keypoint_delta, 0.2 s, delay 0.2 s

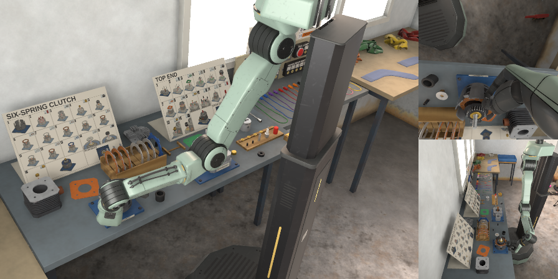R -249 1086 1126, -17 33 93, -14 92 -36, 0, tips 20 47 149, 22 67 150, 8 54 75, -13 51 67. Base. Camera 1178, 4 58 82, 100 -8 0

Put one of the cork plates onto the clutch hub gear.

R500500500t501498500i500501500m500499501r500499501 B500500500
